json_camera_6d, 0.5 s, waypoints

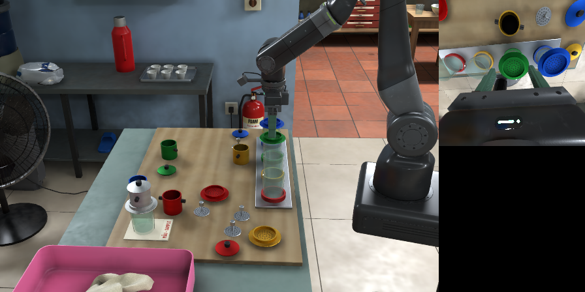R 154 -55 1411, 3 88 47, 7 -47 88, 72. Base. Camera 748, -2 -88 -47
{"arm": {"position": [0.154, -0.055, 1.411], "rotation": [-0.997, -0.012, 0.077, 0.074, -0.467, 0.881], "gripper": 0.072}, "base": [0.000, 0.000, 0.000]}

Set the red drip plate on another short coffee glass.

{"arm": {"position": [0.082, -0.015, 1.349], "rotation": [-0.999, 0.004, 0.052, 0.044, -0.471, 0.881], "gripper": 0.082}, "base": [0.000, 0.000, 0.000]}
